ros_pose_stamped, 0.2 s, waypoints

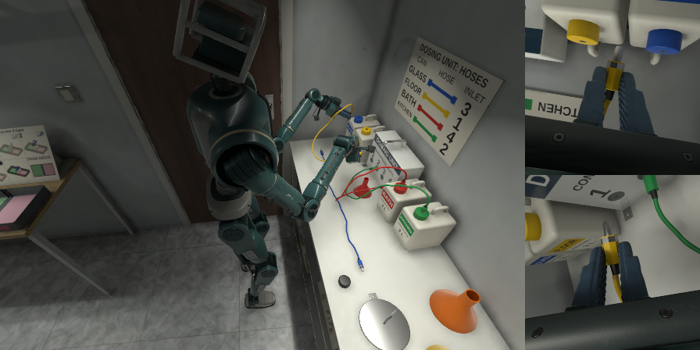R 560 74 155, 61 42 -67, -15 -78 -61, 14. L 594 287 223, 84 -26 -48, 32 95 5, 14. Base. Camera 51 -711 875, 6 72 -69, 98 -16 -7
right_pose: {position: {x: 0.5600, y: 0.0744, z: 0.1554}, orientation: {x: -0.899, y: 0.172, z: -0.283, w: 0.287}}
right_gripper: {position: 0.0140}
left_pose: {position: {x: 0.5942, y: 0.2872, z: 0.2232}, orientation: {x: 0.153, y: 0.847, z: -0.060, w: 0.505}}
left_gripper: {position: 0.0141}
base: {forward: 0.0000, left: 0.0000, turn_left: 0.000}

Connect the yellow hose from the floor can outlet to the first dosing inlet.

right_pose: {position: {x: 0.5968, y: 0.0850, z: 0.1485}, orientation: {x: -0.898, y: 0.144, z: -0.271, w: 0.316}}
right_gripper: {position: 0.0003}
left_pose: {position: {x: 0.6064, y: 0.2913, z: 0.2310}, orientation: {x: 0.120, y: 0.837, z: -0.073, w: 0.528}}
left_gripper: {position: 0.0000}
